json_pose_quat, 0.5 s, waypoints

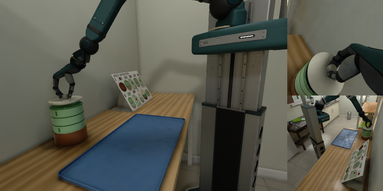R 573 -439 212, 5 -4 -100, 74 -67 7, 18, tips 15 29 124, 24 62 126, 6 63 125. Base. Camera 718 252 327, -64 -74 -22, -75 66 -5
{"arm": {"position": [0.573, -0.439, 0.212], "rotation": [0.030, 0.913, 0.408, 0.013], "gripper": 0.018, "thumb": [0.015, 0.029, 0.124], "index": [0.024, 0.062, 0.126], "middle": [0.006, 0.063, 0.125]}, "base": [0.000, 0.000, 0.000]}

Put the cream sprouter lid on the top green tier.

{"arm": {"position": [0.574, -0.439, 0.191], "rotation": [0.030, 0.912, 0.408, 0.014], "gripper": 0.004, "thumb": [0.015, 0.044, 0.120], "index": [0.023, 0.054, 0.122], "middle": [0.006, 0.056, 0.122]}}
